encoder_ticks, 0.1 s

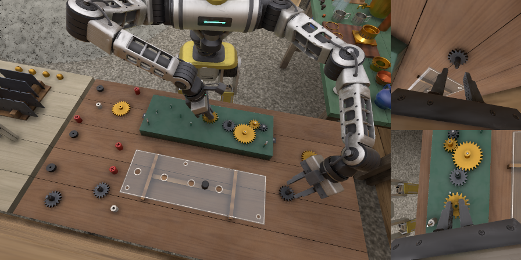R joints 114 28 -117 113 -64 45 -24, 370 1 945, -4 42 -91, 100 10 0, 14. L joints 93 36 -109 46 -52 70 -68, 616 275 905, 14 -40 -91, 94 34 -1, 34. Torso joints 378. Base. Camera 809 -50 1559, -51 0 -86, -4 100 2
3347,2366,717,3335,1317,2561,1772,14,3111,2452,808,2568,1451,2839,1276,34,378,0,0,2048

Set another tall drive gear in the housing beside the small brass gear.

3333,2306,729,3322,1310,2547,1787,0,3112,2453,807,2571,1450,2837,1278,34,378,0,0,2048
